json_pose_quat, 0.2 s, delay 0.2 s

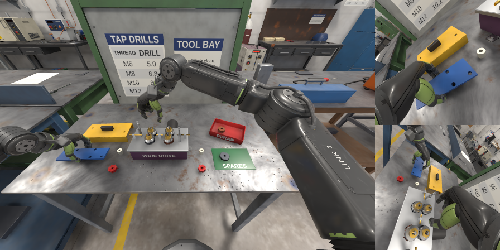R 509 144 1016, 4 -1 -100, 32 95 0, 30, tips 15 16 124, 15 78 125, 6 44 74, -10 40 66, -22 39 59. L 449 457 870, 1 -1 -100, -100 -2 -1, 52, tips 15 -13 124, 24 -80 125, 6 -80 126, -10 -43 56, -22 -41 51. Base. Head 0 40. Camera 108 5 1318, 76 0 -64, 0 -100 0
{"right": {"position": [0.509, 0.144, 1.016], "rotation": [0.019, 0.161, 0.987, -0.001], "gripper": 0.030, "thumb": [0.015, 0.016, 0.124], "index": [0.015, 0.078, 0.125], "middle": [0.006, 0.044, 0.074], "ring": [-0.010, 0.040, 0.066], "little": [-0.022, 0.039, 0.059]}, "left": {"position": [0.449, 0.457, 0.870], "rotation": [0.000, 0.713, -0.701, 0.005], "gripper": 0.052, "thumb": [0.015, -0.013, 0.124], "index": [0.024, -0.080, 0.125], "middle": [0.006, -0.080, 0.126], "ring": [-0.010, -0.043, 0.056], "little": [-0.022, -0.041, 0.051]}, "base": [0.000, 0.000, 0.000], "head": [0.000, 0.698]}

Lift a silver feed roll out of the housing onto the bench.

{"right": {"position": [0.479, 0.084, 0.998], "rotation": [0.061, 0.136, 0.989, -0.007], "gripper": 0.029, "index": [0.015, 0.077, 0.125], "middle": [0.006, 0.044, 0.075], "little": [-0.021, 0.039, 0.059]}, "left": {"position": [0.448, 0.455, 0.871], "gripper": 0.037, "thumb": [0.018, -0.043, 0.117], "index": [0.022, -0.065, 0.122], "middle": [0.006, -0.063, 0.122], "ring": [-0.010, -0.043, 0.055]}}
